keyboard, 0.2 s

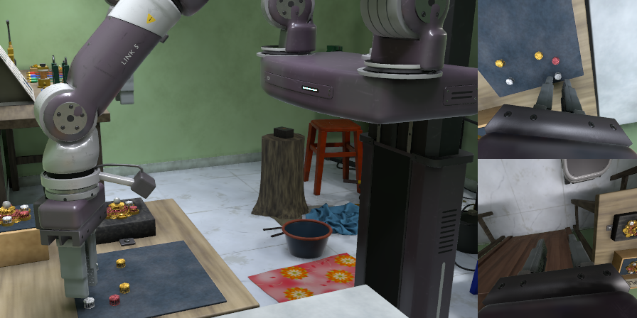R -254 186 1175, -1 100 0, 40 0 -92, 45. L -205 342 625, 1 100 0, -10 1 -100, 20. Base. Camera 1180, 0 27 96, 100 0 0

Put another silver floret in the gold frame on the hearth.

L> f8 w1 e3
